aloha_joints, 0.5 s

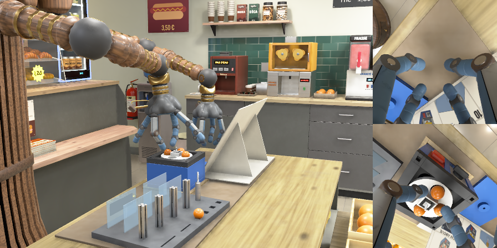R joints 30 80 -105 110 67 -82 18, 612 -42 158, 13 -6 -99, 40 92 0, 40, tips 0 -30 179, 145 0 158, 0 30 179, -144 0 158. L joints 51 77 -106 86 77 -73 -66, 721 332 87, 0 0 -100, 27 96 -1, 54, tips 0 36 179, 37 0 179, 0 -37 179, -36 0 179. Torso joints 515. Base. Camera 890 -1460 493, -14 97 -18, 99 14 -1
[0.883, 1.338, -1.848, 1.505, 1.349, -1.283, -1.158, 0.27, 0.000, 0.036, 0.179, 0.037, 0.000, 0.179, 0.000, -0.037, 0.179, -0.036, 0.000, 0.179, 0.520, 1.395, -1.829, 1.923, 1.174, -1.435, 0.310, 0.21, 0.000, -0.030, 0.179, 0.145, 0.000, 0.158, 0.000, 0.030, 0.179, -0.144, 0.000, 0.158, 0.515, 0.000, 0.000, 0.000]

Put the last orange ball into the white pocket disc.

[0.883, 1.340, -1.847, 1.506, 1.350, -1.284, -1.157, 0.28, 0.000, 0.037, 0.179, 0.037, 0.000, 0.178, 0.000, -0.036, 0.178, -0.036, 0.000, 0.178, 0.697, 1.490, -1.824, 1.910, 1.304, -1.327, -0.266, 0.21, 0.000, -0.030, 0.179, 0.145, 0.000, 0.158, 0.000, 0.029, 0.178, -0.146, 0.000, 0.157, 0.513, 0.000, 0.000, 0.000]
